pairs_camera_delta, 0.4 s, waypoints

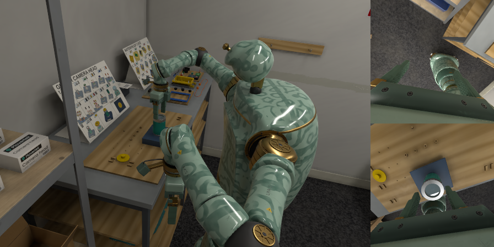R -119 -47 1219, -8 86 50, 38 -44 82, 64. L -36 224 741, -8 86 50, -1 -50 87, 110. Base. Camera 1586, 8 -86 -50

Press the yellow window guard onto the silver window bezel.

R: position x=-37 y=+10 z=-49 rotation rx=+0.1 ry=+0.0 rz=+0.0 grip=-13 | L: position x=+0 y=+0 z=+0 | base forward=+0 left=+0 turn_left=+0.0
